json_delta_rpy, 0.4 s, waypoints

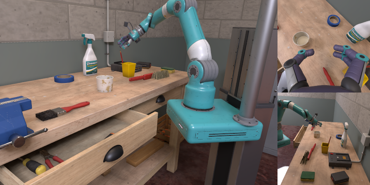R 384 -374 1095, 77 1 -64, 14 -98 15, 42, tips 0 -29 108, 10 28 109, -10 28 110. Camera 478 843 1214, -16 -94 -30, -99 16 4

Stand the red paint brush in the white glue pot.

{"arm": {"position": {"x": 75.3, "y": 117.0, "z": -44.0}, "rotation": {"roll": 3.0, "pitch": 14.3, "yaw": 13.8}, "thumb": {"thumb_x": 0.0, "thumb_y": -0.5, "thumb_z": 0.0}, "index": {"index_x": 0.0, "index_y": 0.4, "index_z": 0.8}, "middle": {"middle_x": 0.0, "middle_y": 0.1, "middle_z": -0.1}}}
